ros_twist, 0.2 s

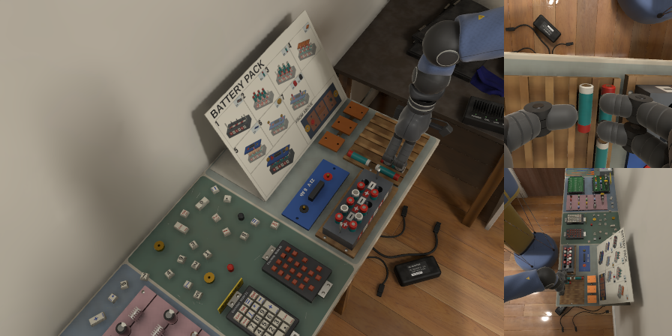R 741 -225 49, -8 16 -98, -49 85 18, 20, tips 0 -22 158, 15 20 160, -15 20 160. Base. Camera 227 318 1092, 53 -15 -83, -40 -91 -9

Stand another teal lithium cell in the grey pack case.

twist: {linear: {x: 0.002, y: 0.004, z: -0.075}, angular: {x: 0.01, y: 0.00, z: 0.04}}
gripper: {position: 0.020}
thumb: {thumb_x: 0.000, thumb_y: 0.000, thumb_z: 0.000}
index: {index_x: 0.000, index_y: 0.000, index_z: 0.000}
middle: {middle_x: 0.000, middle_y: 0.000, middle_z: 0.000}
cmd_vel: {linear: {x: 0.000, y: 0.000}, angular: {z: 0.00}}
